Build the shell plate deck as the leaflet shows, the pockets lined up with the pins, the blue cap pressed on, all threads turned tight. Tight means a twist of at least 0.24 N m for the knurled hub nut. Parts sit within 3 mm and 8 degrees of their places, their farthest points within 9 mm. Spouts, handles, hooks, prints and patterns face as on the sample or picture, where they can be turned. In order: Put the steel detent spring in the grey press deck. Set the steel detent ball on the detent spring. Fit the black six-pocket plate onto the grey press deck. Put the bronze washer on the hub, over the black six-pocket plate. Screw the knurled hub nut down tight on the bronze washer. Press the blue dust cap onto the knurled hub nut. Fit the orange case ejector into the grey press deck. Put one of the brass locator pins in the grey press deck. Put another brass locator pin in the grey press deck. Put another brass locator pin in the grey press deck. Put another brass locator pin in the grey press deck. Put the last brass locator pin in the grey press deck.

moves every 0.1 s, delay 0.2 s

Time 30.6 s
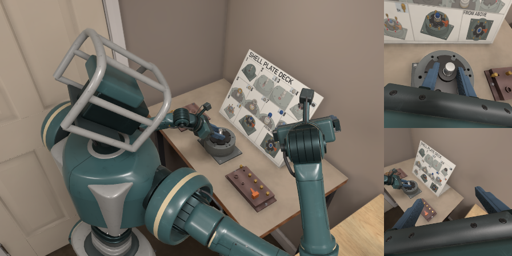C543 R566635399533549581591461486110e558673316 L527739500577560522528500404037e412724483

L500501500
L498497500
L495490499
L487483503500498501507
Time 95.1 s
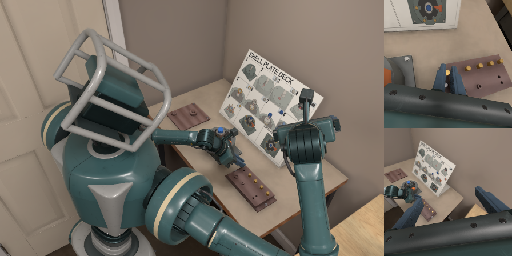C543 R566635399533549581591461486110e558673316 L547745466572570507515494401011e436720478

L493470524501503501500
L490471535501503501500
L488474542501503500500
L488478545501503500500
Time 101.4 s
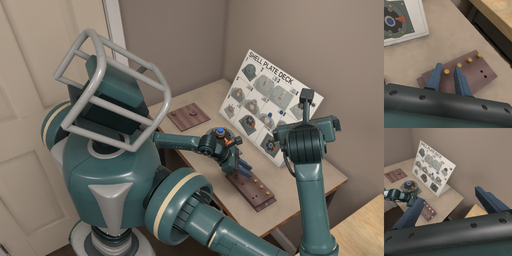C543 R566635399533549581591461486110e558673316 L554748454579561492490500401027e438722474

hold
hold
L500500500499500499473
hold
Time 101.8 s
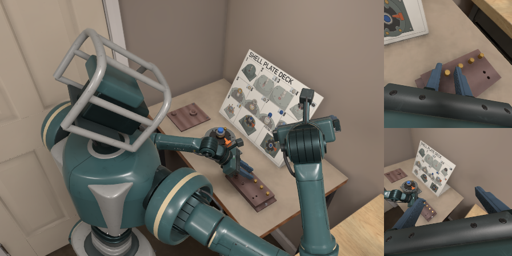C543 R566635399533549581591461486110e558673316 L555749454579561492490500401027e438722474

L500500500500500500500
hold
hold
hold
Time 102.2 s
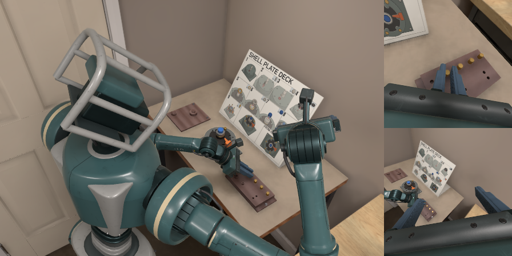C543 R566635399533549581591461486110e558673316 L555749454580560491490499401011e438722474

hold
L500497500
L500494500
L500489500
L499485502
L495479509500498500500
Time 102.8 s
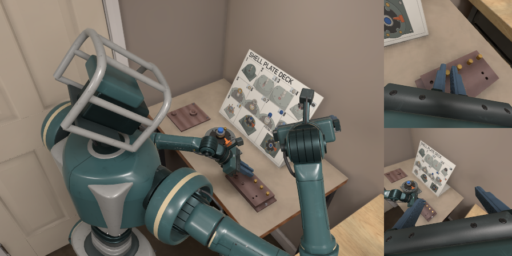C543 R566635399533549581591461486110e558673316 L555747454580560491490499401011e438721474

L490474518500496500500
L484471528500495500500
L480470535500495500500
L477471538500495500500
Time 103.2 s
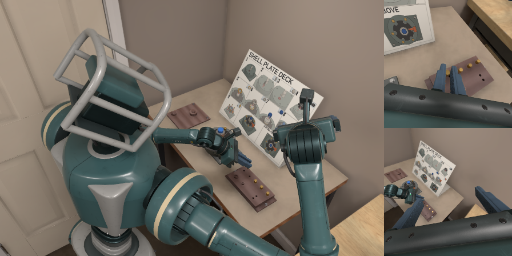C543 R566635399533549581591461486110e558673316 L549734463580560496496499400011e435719480

L476474539500494500500
L476476541500494500500
L476479542500494500500
L475483543500494500500
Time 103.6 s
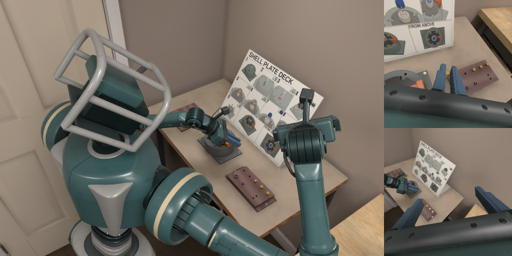C543 R566635399533549581591461486110e558673316 L540724478580560502503499400011e425714489

L474488544500494500500
L473495545500495500500
L474505544500495500500
L478518537500494501500
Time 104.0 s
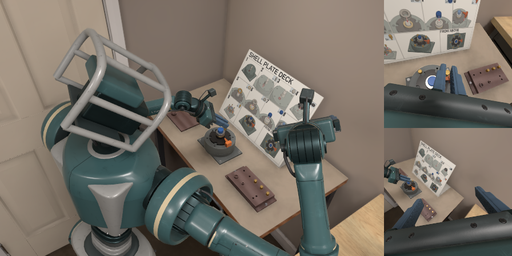C543 R566635399533549581591461486110e558673316 L528719497580560509512499401011e413710495

L484528528500494500500
L490531517500496500500
L495528509500497500500
L498520503501497500500
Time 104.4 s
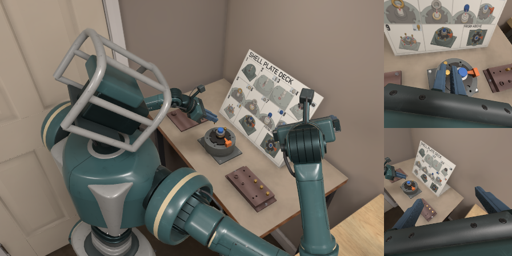C543 R566635399533549581591461486110e558673316 L520730511579560515520499402011e404712494

L500512500
L500506500
hold
hold
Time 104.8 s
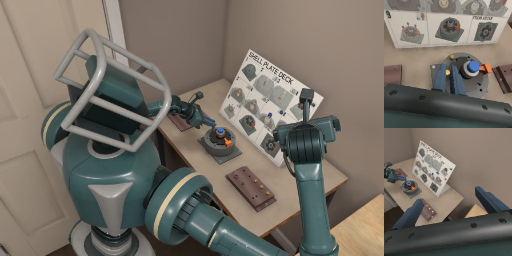C543 R566635399533549581591461486110e558673316 L520735511578560517522500402011e404715492

hold
L500502500
L500504500
L500507500
L500508500
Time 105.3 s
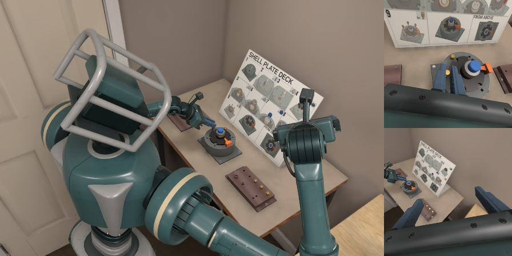C543 R566635399533549581591461486110e558673316 L520736511578560517522500402011e404715492

L500507499
L500505500
L500503500
hold
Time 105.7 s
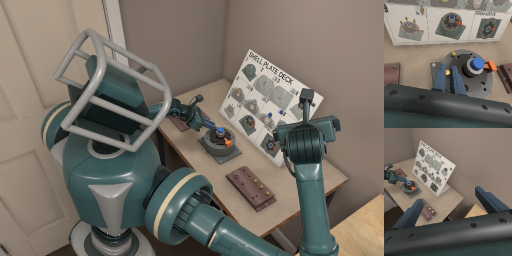C543 R566635399533549581591461486110e558673316 L520739511578560517522500402011e403716491

hold
hold
L500499500499500500510
L500499500499500500509
hold
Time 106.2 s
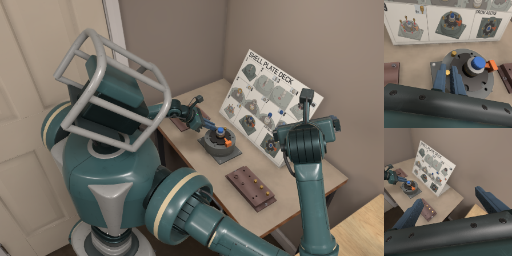C543 R566635399533549581591461486110e558673316 L520739511578560517522499402015e403716491

hold
L499498500
L497494499
L496486495500501501507
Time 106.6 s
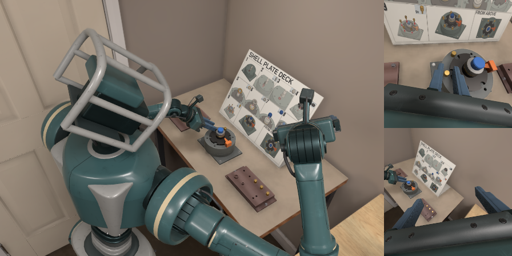C543 R566635399533549581591461486110e558673316 L520739511578560517522499402020e403716491

L495477488500503502500
L499474477500504502500
L509478464500506502500
L518485455500507502500
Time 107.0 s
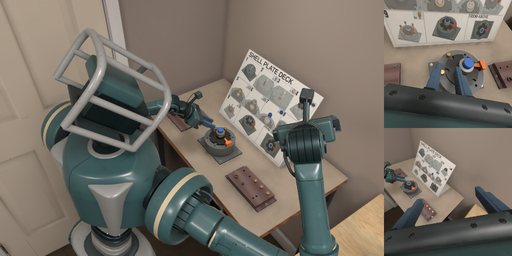C543 R566635399533549581591461486110e558673316 L518730506578561514518499402027e403713493

L523492453500507503500e529500498
L525497453500507503500
L527501454500507502500
L528505454500507502500
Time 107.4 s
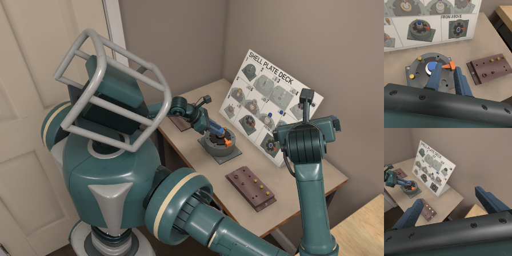C543 R566635399533549581591461486110e558673316 L528726486576565506508500400027e415714492

L528507455500507502500
L528510457500506503500
L529513458500506503500
L529515460500507502500
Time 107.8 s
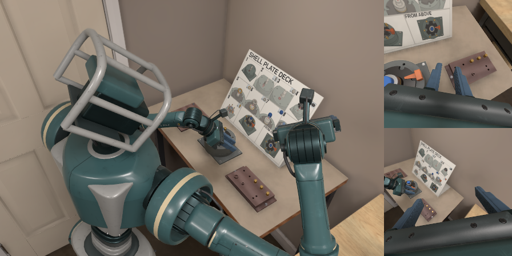C543 R566635399533549581591461486110e558673316 L540729466574567498498500400027e431715485

L527518464500507502500
L523519472500505502500
L518518480499504501500
L512516487499503501500
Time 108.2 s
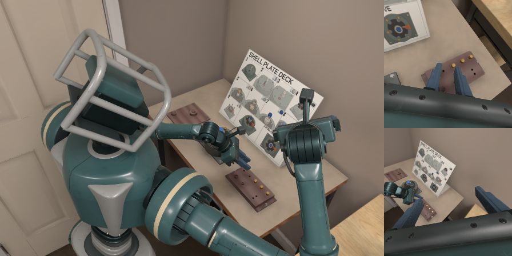C543 R566635399533549581591461486110e558673316 L554738449571570491488500401027e444715477

L507512494500502501500
L504507498
hold
hold
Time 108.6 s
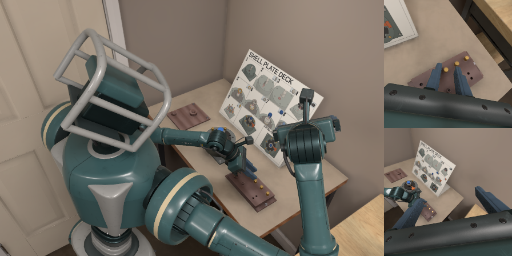C543 R566635399533549581591461486110e558673316 L556742447570571489485499401027e447716473

hold
L502505500
L504511500
L505514499
L506514499
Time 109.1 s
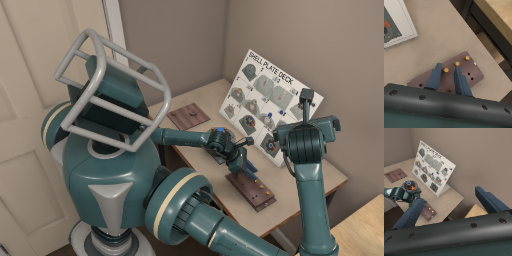C543 R566635399533549581591461486110e558673316 L557744447570571489485499401027e447716472

L505512499
L503507500
L501503500
hold
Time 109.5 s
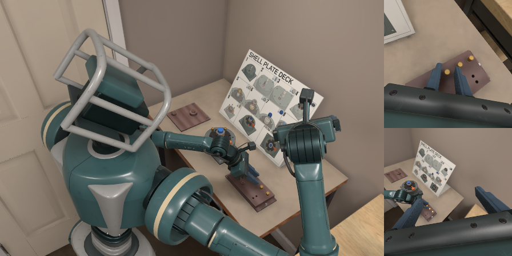C543 R566635399533549581591461486110e558673316 L560750446570571489485499401027e449717470

hold
L500500500500501500473
hold
hold
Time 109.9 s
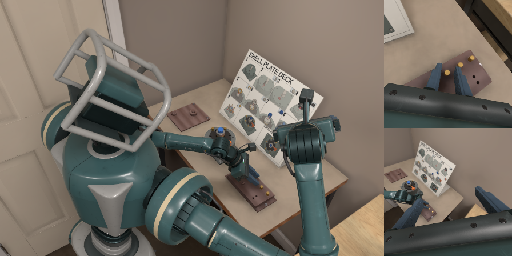C543 R566635399533549581591461486110e558673316 L560750446570571489485499401026e449717470

hold
hold
hold
L500499500
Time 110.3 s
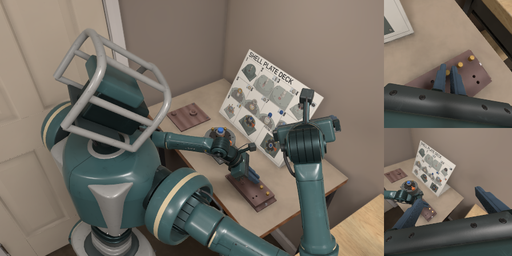C543 R566635399533549581591461486110e558673316 L560750446570571488485499401010e449717470

L500497500
L500494500
L500490500
L499486502
L497482510500499500500
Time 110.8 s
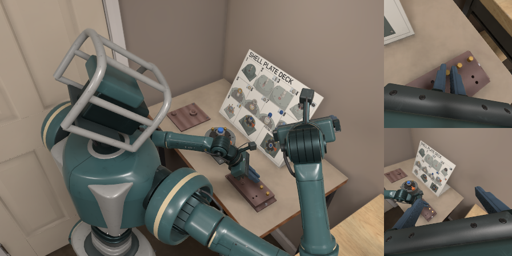C543 R566635399533549581591461486110e558673316 L560747446570571488485499401010e449716471

L493480520500498500500
L489482533500498500500
L486484543500498500500
L485487548500498500500
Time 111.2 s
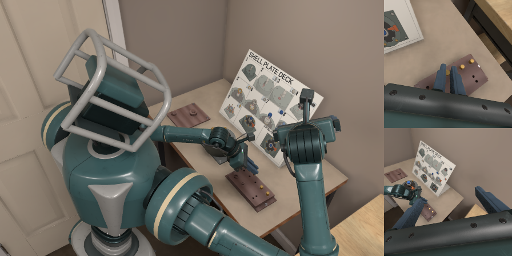C543 R566635399533549581591461486110e558673316 L556739455570571490487499401010e446713477

L484489549500497500500
L484491549500497500500
L484493549500497500500
L485496547500497500500
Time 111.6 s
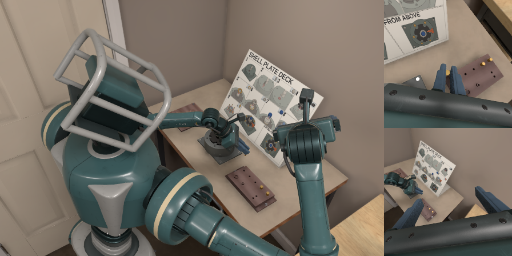C543 R566635399533549581591461486110e558673316 L548734479570571493491499400010e437710486

L486498543500498500500
L488501535500498500500
L491504527
L495506517
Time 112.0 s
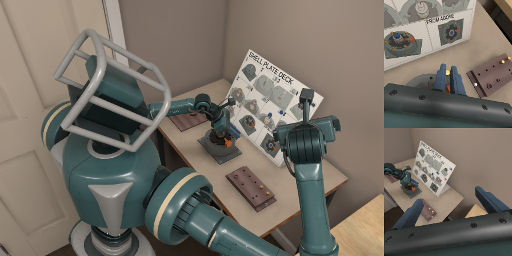C543 R566635399533549581591461486110e558673316 L543733495571571496494499400010e431707492

L497507508501499500500
L499505503
hold
hold
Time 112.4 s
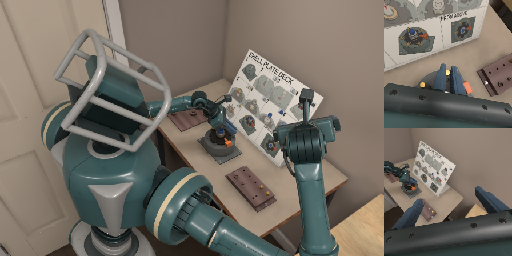C543 R566635399533549581591461486110e558673316 L541735500571571497496500400010e429708492

hold
L500502499
L500505499
L500508500
L500509500
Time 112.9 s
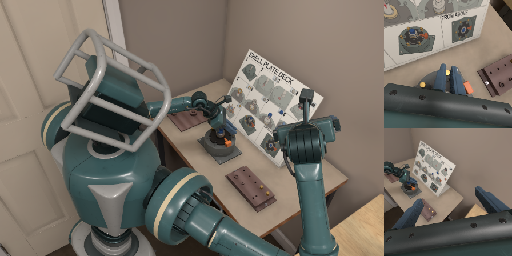C543 R566635399533549581591461486110e558673316 L542736500571571497496500400010e429708492

L500507500
L500504500
L500502500
hold
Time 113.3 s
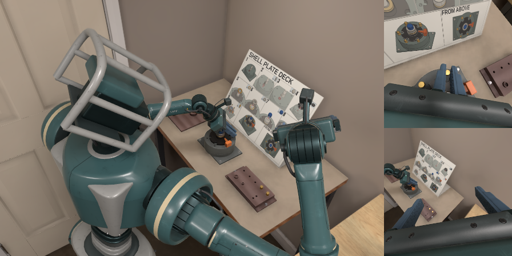C543 R566635399533549581591461486110e558673316 L542739500571571497496500400010e429709491

hold
hold
L500500500499500500510
L500500500499500500509
hold
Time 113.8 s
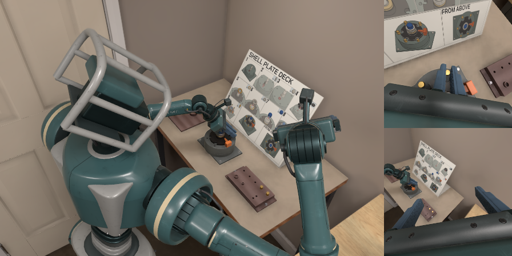C543 R566635399533549581591461486110e558673316 L542739500571571497496500400011e429709491

hold
L499497500
L497493500
L497488495500501499508
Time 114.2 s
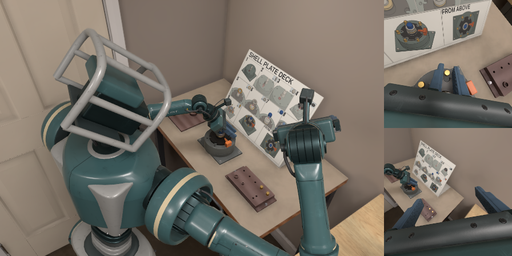C543 R566635399533549581591461486110e558673316 L541739500571571496496499400019e429709491

L498484486
L502485474500502498500
L507490461500503498500
L511496453500503498500
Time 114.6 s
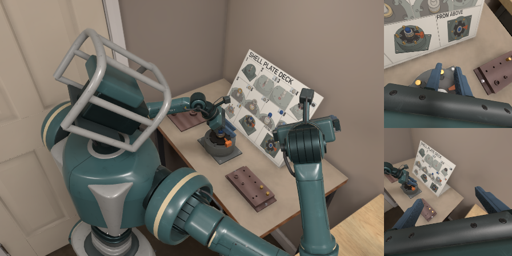C543 R566635399533549581591461486110e558673316 L541733494572569495494500400027e428709492

L514499451500503497500
L515502451499504497500
L515504452499504497500
L516507452500503497500
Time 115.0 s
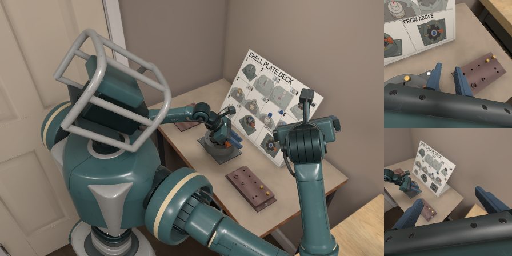C543 R566635399533549581591461486110e558673316 L547732473574566491489499401027e433712487

L517508452500503497500
L517510455499503497500
L516512460499503497500
L514513467500503498500
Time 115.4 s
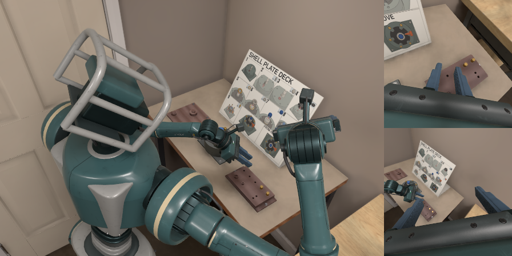C543 R566635399533549581591461486110e558673316 L554736452576563487484499401027e441717478

L512514475500502499500
L510512485500502499500
L506510492
L503506497500500499500
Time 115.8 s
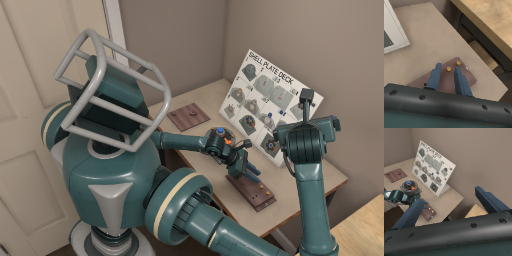C543 R566635399533549581591461486110e558673316 L560742440577561484480499402027e446719471

hold
hold
hold
hold
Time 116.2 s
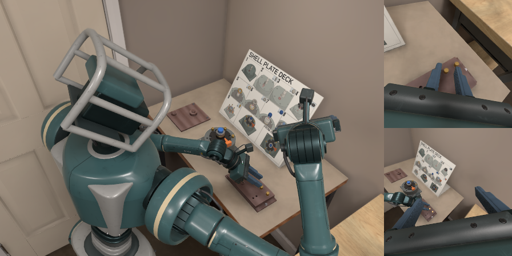C543 R566635399533549581591461486110e558673316 L560743440578561484480499402027e446719469

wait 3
L503505500
L505511499
L506514498
L507514498
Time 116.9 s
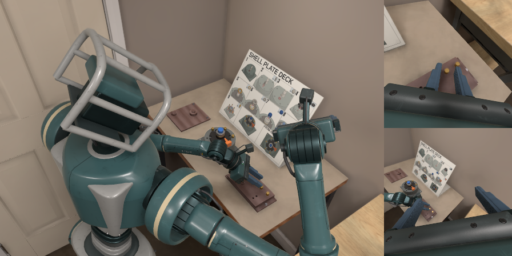C543 R566635399533549581591461486110e558673316 L562745440578561484480499402027e447720469

L505511499
L503507499
hold
L500501500
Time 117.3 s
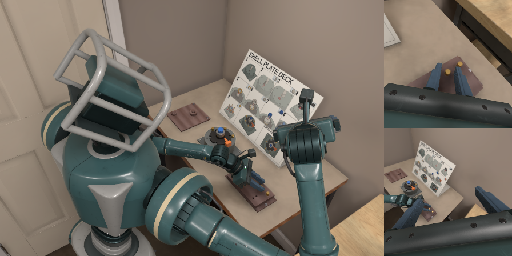C543 R566635399533549581591461486110e558673316 L564750439578561484480499402027e448720466

L500501500500500500473
hold
L500500500
hold
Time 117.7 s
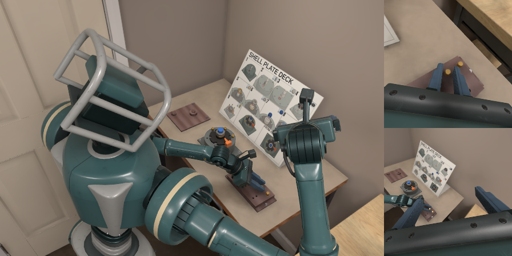C543 R566635399533549581591461486110e558673316 L564751439578561484480499402013e448720466

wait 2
L500499500
L500497500
L500494500
L500489500
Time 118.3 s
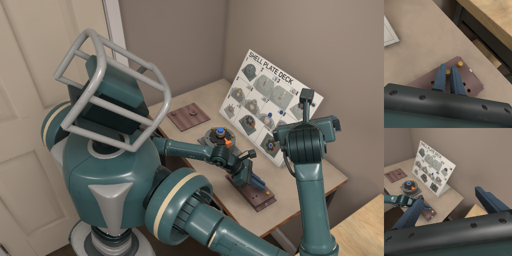C543 R566635399533549581591461486110e558673316 L564750439578561484480499402010e448720466

L499485501
L494484508500499500500
L487483517500497500500
L478483527500495500500
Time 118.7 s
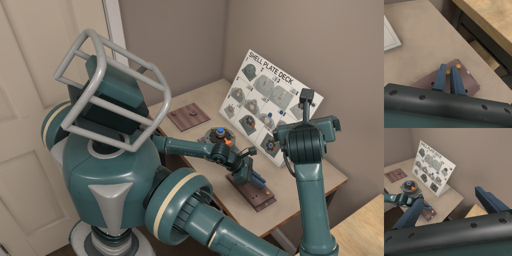C543 R566635399533549581591461486110e558673316 L563744440578561484481500402010e448719469

L472485534500494500500
L469487538499493500500
L468488539499493500500
L468490539500493500500
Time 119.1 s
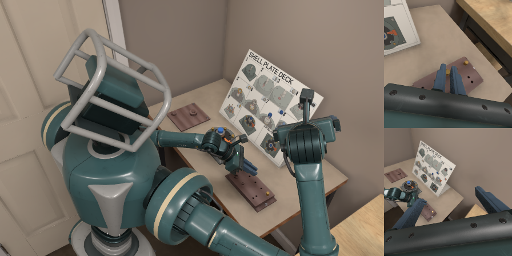C543 R566635399533549581591461486110e558673316 L553738452579560490488500401010e437720478

L468492540500493500500
L467493540500493500500
L467494540500493501500
L467495540500493501500
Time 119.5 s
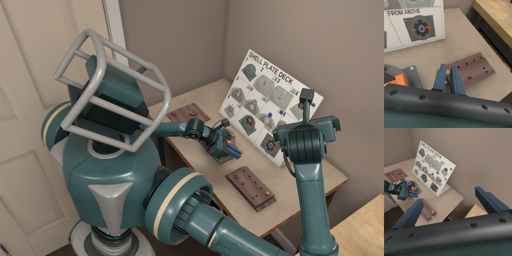C543 R566635399533549581591461486110e558673316 L538733470580560499499499400010e421719486

L468497540500494500500
L469500537500494500500
L472502535500494500500
L477505528500495500500
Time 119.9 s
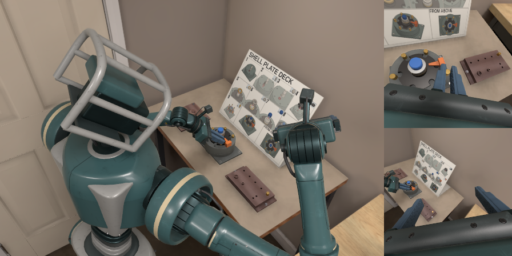C543 R566635399533549581591461486110e558673316 L524732487579561507509499400010e406717490

L483508521500496500500
L490509512501497500500
L496508505
L499505502500499500500
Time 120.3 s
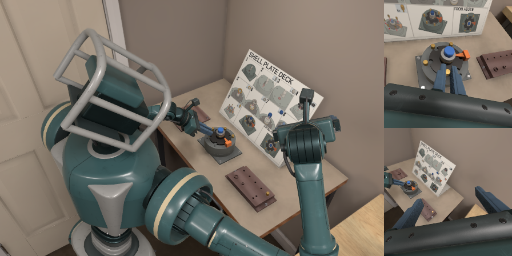C543 R566635399533549581591461486110e558673316 L514735499579560513516500401010e397716491

hold
hold
hold
hold
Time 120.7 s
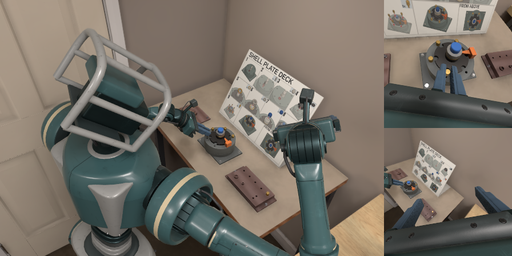C543 R566635399533549581591461486110e558673316 L514736499579560513517500401010e397716491

hold
L500500499
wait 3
L500502500
L500505500
L500509500
L500511500
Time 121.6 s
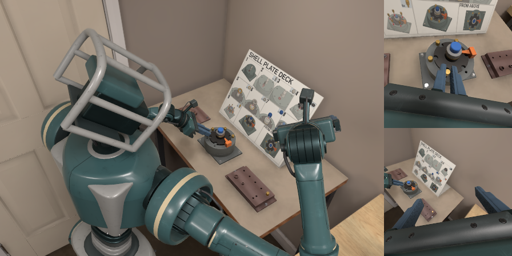C543 R566635399533549581591461486110e558673316 L514737499578561513517500401010e397717490

L500509500
L500506500
L500503500
hold
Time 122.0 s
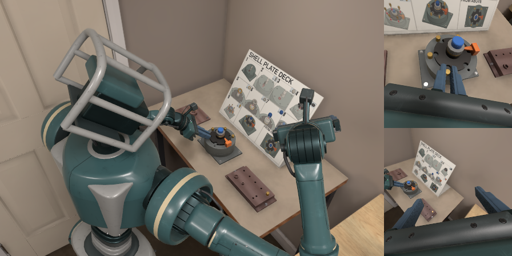C543 R566635399533549581591461486110e558673316 L514741499579560513517500401010e396718489

hold
L500500500500500500510
L500500500500500500509
hold
hold
